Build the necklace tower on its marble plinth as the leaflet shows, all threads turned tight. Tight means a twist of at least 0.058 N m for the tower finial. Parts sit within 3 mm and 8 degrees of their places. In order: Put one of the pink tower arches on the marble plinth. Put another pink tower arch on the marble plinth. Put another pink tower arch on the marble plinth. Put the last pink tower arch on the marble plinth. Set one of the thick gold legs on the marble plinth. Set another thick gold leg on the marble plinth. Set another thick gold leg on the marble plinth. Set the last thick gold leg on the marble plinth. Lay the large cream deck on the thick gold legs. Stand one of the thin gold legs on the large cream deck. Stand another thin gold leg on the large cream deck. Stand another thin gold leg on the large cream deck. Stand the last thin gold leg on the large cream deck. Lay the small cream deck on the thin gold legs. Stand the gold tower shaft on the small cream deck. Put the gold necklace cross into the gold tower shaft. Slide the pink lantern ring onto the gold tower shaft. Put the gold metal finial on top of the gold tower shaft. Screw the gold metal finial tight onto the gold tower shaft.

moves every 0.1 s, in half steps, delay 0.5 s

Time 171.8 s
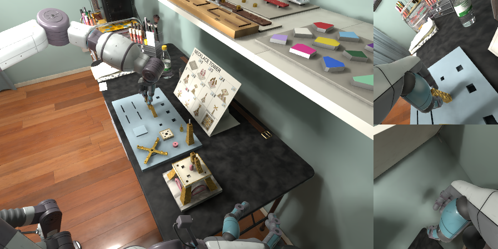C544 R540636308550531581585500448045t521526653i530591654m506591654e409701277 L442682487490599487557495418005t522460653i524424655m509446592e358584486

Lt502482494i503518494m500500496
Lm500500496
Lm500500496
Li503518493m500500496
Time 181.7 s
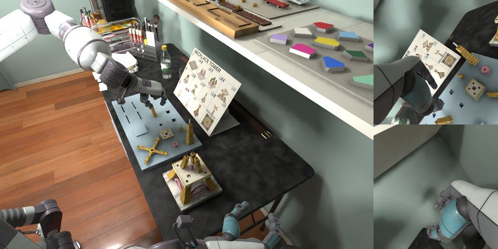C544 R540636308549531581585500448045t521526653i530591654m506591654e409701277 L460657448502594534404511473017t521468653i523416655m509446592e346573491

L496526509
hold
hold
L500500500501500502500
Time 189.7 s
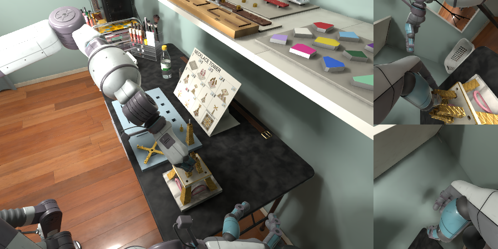C544 R540636308550531581585500448045t521526653i530591654m506591654e409702277 L497655360543588520446508584000t521456653i524427655m508445579e390574456

hold
hold
Lt502488497i502513496
Lt500496499i500504499
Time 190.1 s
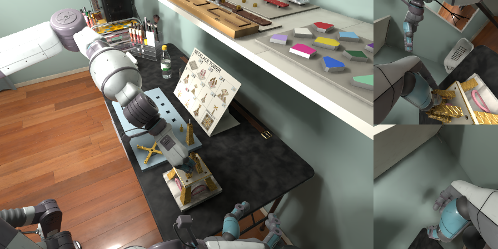C544 R540636308550531581585500448045t521526653i530591654m506591654e409702277 L497657360544588520446508584000t521456653i524427655m508445579e391576456

Lt500501500i500499500
hold
Li500499500
Lt501500500
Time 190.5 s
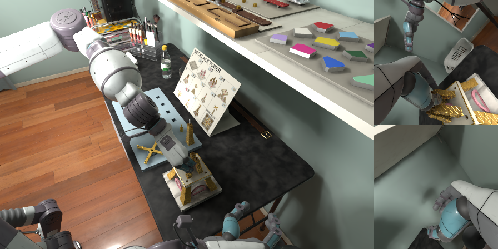C544 R540636308550531581585500448045t521526653i530591654m506591654e409702277 L497657360544588520446508584000t522456653i524427655m509444579e391576456

Lt501503500i500497500
Lt501504500i500496500
hold
Li500499500
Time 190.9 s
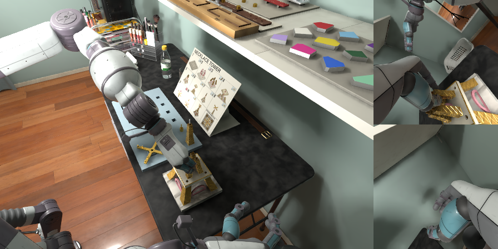C544 R540636308550531581585500448045t521526653i530591654m506591654e409702277 L497657360543588520446508584003t521458653i524425655m509444579e391576456

Li500501500
L500496500
L499492498
L499486498
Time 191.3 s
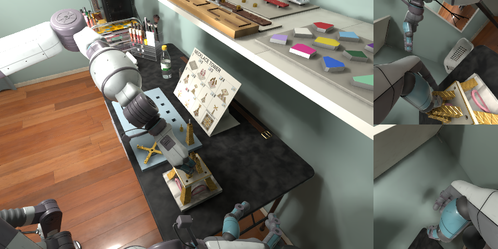C544 R540636308550531581585500448045t521526653i530591654m506591654e409702277 L497657360543588520446508584008t522461653i524422655m509444579e391576456

L499484498
L499480498
L499478498e494480502
L500472500m500501502e497474497
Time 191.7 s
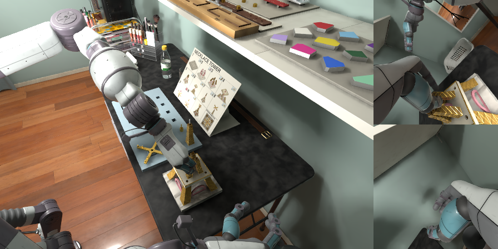C544 R540636308550531581585500448045t521526653i530591654m506591654e409702277 L497656360543588520446508584008t522462653i524422655m509444579e390576456

L501466502498500501500t499502500i499498500m500501506e494472500
L497460505t500506500i499495500m500502508e490470503
L494464516499500502500t499509500i498491500m500500505e486470508
L485470545496502507500t500511500i499490499m500502505e468466527
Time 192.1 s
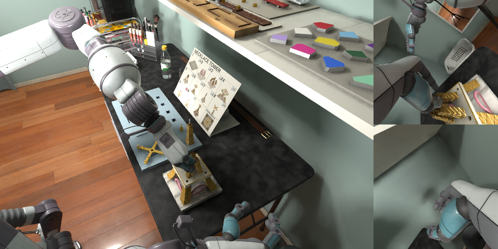C544 R540636308550531581585500448045t521526653i530591654m506591654e409702277 L497653360543588520446508584008t522462653i524422655m509444579e390574456

L475488575493504514500t500496500i500504500m500500507e454478546
L464512605493504519500t500493500i500505500
L460530619491506521500t500493500i500504500
L457540624490506523500t500495500i501504500
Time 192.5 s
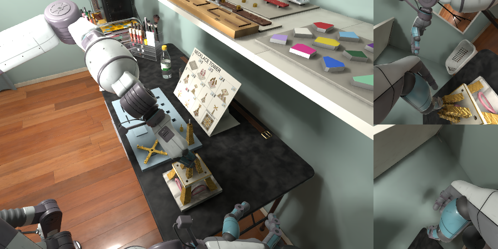C544 R540636308550531581585500448045t521526653i530591654m506591654e409702277 L497646360543588519446508584013t522465653i523419655m509446585e389569456

L459544623490506523500t500503500i500498500e436570571
L458546621490506523500t500508500i499495500e438574562
L458546621492504523500t500511500i499490500e442572553
L458550621492504523500t500512500i499489500e449568543
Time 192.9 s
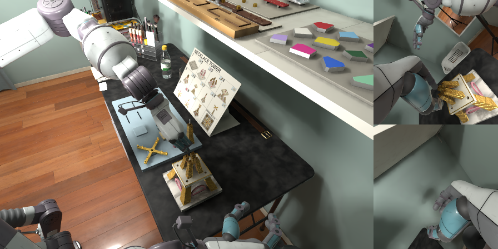C544 R540636308549531581585500448045t521526653i530591654m506591654e409701277 L491645376535592515448506585013t521465653i523418655m509446592e381565464

L460554621494506522500t500511500i499489500e457558532
L462568614494506522500t500511500i499489500e465562524
L465580601493504521500t500510500i499490500e472564518
L473594578496502516500t500507500e484562509
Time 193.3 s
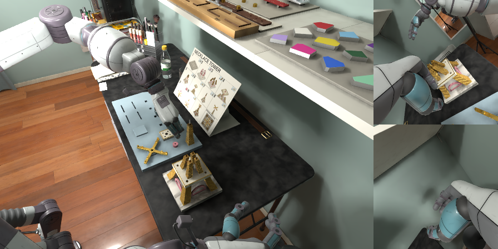C544 R540636308549531581585500448045t521526653i530591654m506591654e409701277 L483654400522597507450505587018t521469653i523415655m509446593e368578479

L481600553497502511500e494558502
L490584525500502506500
L494560510
L501526502
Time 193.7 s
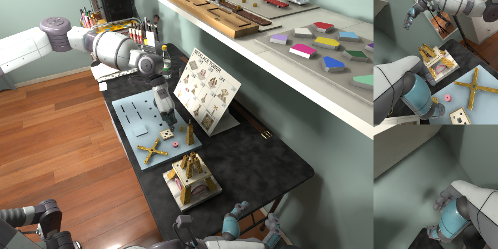C544 R540636308550531581585500448045t521526653i530591654m506591654e409701277 L474667425506600501453502588041t521484653i521399655m509446593e357595487

hold
L500500500
hold
hold
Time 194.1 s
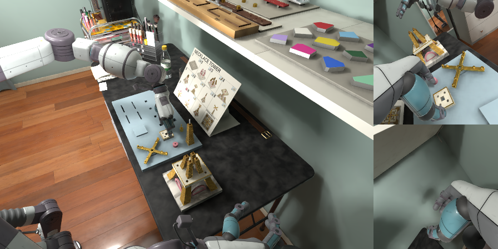C544 R540636309550531581585500448045t521526653i530591654m506591654e409702277 L471683433501600499454501589046t521487653i521396655m509446593e356604487

L500508500
L498520501t500498500i500499500
L498532501501498502500t500497500i500502500
L500534500t500496500i501501500e505512495
L500526500t500491500i501507500m500500497e505510495
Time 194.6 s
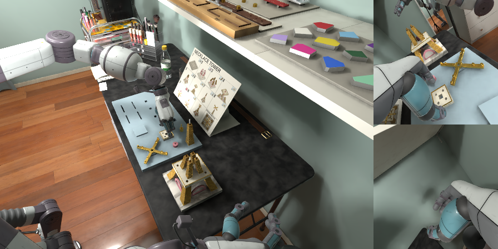C544 R540636308550531581585500448045t521526653i530591654m506591654e409702277 L471685433501600500454500589046t521487653i521396655m509446593e356605487

Lt500500499i500501500m499500500e501504498
Lt500498500i500503500m500500501
Lt500502500i500500499
Lt500497500i500504499
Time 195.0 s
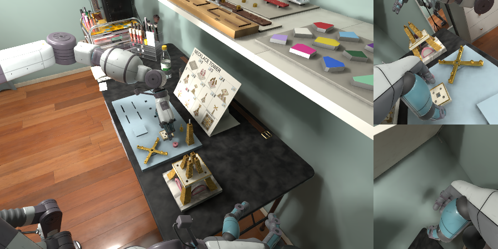C544 R540636308550531581585500448045t521526653i530591654m506591654e409702277 L470690433500600500453500589044t521485653i521397655m509446593e356607487

Lt500496500i500505500
Li500505500
Lt500496500i500505500
Lt500497500i501505500
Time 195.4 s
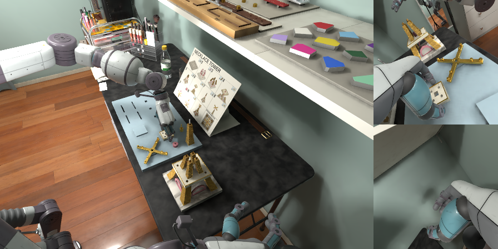C544 R540636308550531581585500448045t521526653i530591654m506591654e409701277 L470692433500600500453500588039t521482653i521399654m508446593e357609486

Lt500497500
Lt500498500
Lt501492499i501510499m500500497
Lt501485498i502516498m500501496
Lt501484497i502517497m500501496
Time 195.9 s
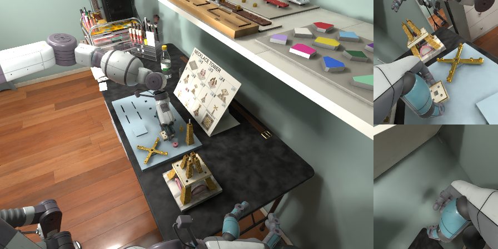C544 R540636308550531581585500448045t521526653i530591654m506591654e409701277 L470692433500600500453500588033t521477653i521403654m509446593e357609486

Lt501483497i502518497m500500496
Lt501483497m500500496
Lm500500496
Lm500500496
hold
L500498500m500500496
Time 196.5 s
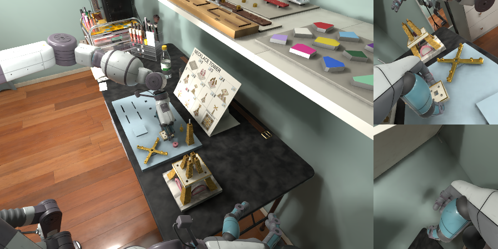C544 R540636308550531581585500448045t521526653i530591654m506591654e409701277 L470692433500600500453500588030t522476653i521405654m509446589e357609486

L502482499
L503460497
L507428488m500499498e505458503
L511406472e514446498
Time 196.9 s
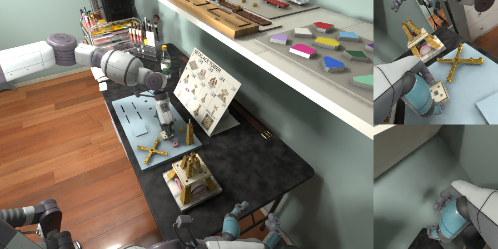C544 R540636308550531581585500448045t521526653i530591654m506591654e409701277 L470692433500600500453500588030t522476653i521405654m509446584e357609486

L523396448e528440488
L533404429e540446479
L541420412e553450467
L545432405498502501500e559458459
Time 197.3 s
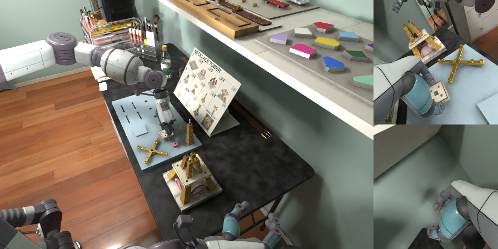C544 R540636309550531581585500448045t521526653i530591654m506591654e409701277 L471688433500600500453500588030t522476653i521405654m509446580e357607486

L549438398e566464451
L548446394e566470447
L548448394e565468443
L548448394e564468439
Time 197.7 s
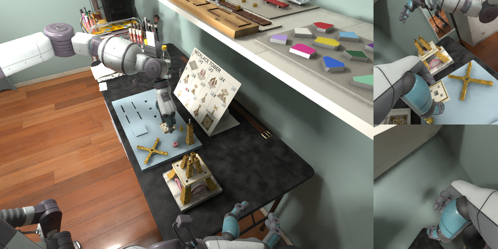C544 R540636308550531581585500448045t521526653i530591654m506591654e409701277 L475669424500600500453500588030t522476653i521405654m509445579e361596484

L550450393e561472436
L550454393e564474429
L547464398e556480431
L540480410499500498500e549488437
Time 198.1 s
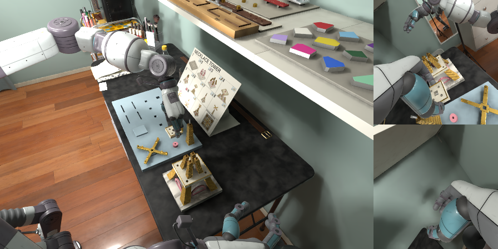C544 R540636308550531581585500448045t521526653i530591654m506591654e409701277 L484657404500600500454500589030t522476653i521405654m509445579e374588475

L527504439e536504455
L516516467e518510476
L505516488e506504492
L501508498e498502501
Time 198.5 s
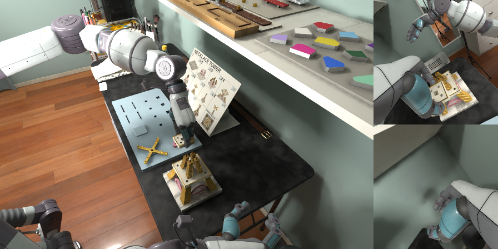C544 R540636308550531581585500448045t521526653i530591654m506591654e409701277 L495645379499600499454500589030t522476653i521405654m509445579e390581458

hold
hold
hold
L501502502
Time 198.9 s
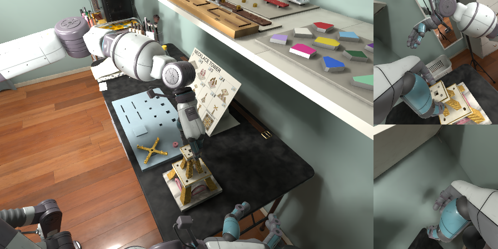C544 R540636308550531581585500448045t521526653i530591654m506591654e409701277 L500645368500600500454500589030t522476653i521405654m509445579e395581451

L503506505498502501500
L503508505
L501512504
L500510500
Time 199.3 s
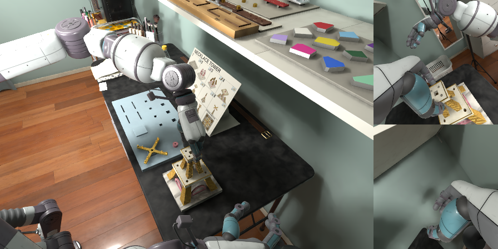C544 R540636308550531581585500448045t521526653i530591654m506591654e409701277 L500647368500600499454501589030t522476653i521405654m509445579e395582451

L500510500
L499508498
L500510500
L500510500
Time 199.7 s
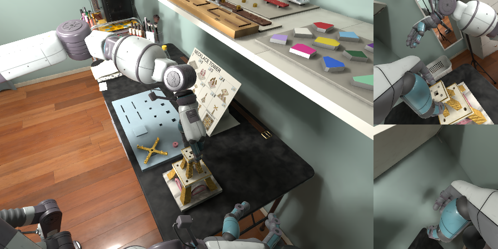C544 R540636308550531581585500448045t521526653i530591654m506591654e409701277 L500648368500600498455502589030t522476653i521405654m509445579e395583451

L500510500
L500508500
L500508500
L500506500
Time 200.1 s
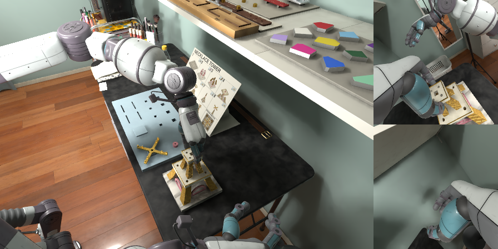C544 R540636308550531581585500448045t521526653i530591654m506591654e409701277 L500650368500600498455502589030t522476653i521405654m509445579e395585451

hold
L500504500
L500500500
hold
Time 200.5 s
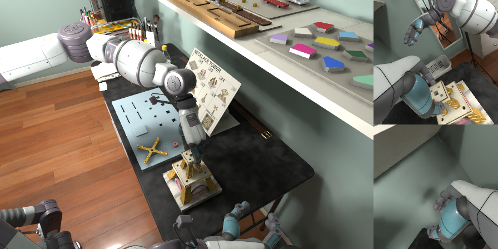C544 R540636308550531581585500448045t521526653i530591654m506591654e409701277 L500652368500600498455502589030t522476653i521405654m509445579e395586451

hold
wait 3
Lt502485497i502515498m500499500
Lt501494499i501506499
Lt500501500i500499500m500501500
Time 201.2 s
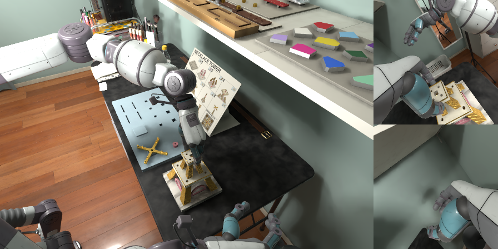C544 R540636308550531581585500448045t521526653i530591654m506591654e409701277 L500652368500600498455501589031t522476653i521405654m509445579e395586451

Lm500501500
Lt500501500
Li500499500
Lt500502500i500498500
Lt500508500i500494500m500500503
Lt500508500i500494500m500500507
Li500497500m500501509
Lt500497500i500502500m500500511
L500486500t500492500i500506500
L500468500t500489500i500509500
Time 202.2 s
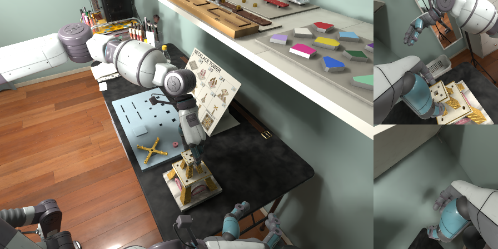C544 R540636308550531581585500448045t521526653i530591654m506591654e409701277 L500652368500600498455501589034t521478653i521402654m509445579e395586451

L499446511503500495500t500490500i501510500
L496438524506498490500t500497500i500505500e477454523
L494448545509496479500t500498500i501504500e463450541
L490472563513496470500t500498500i500504500e447458558
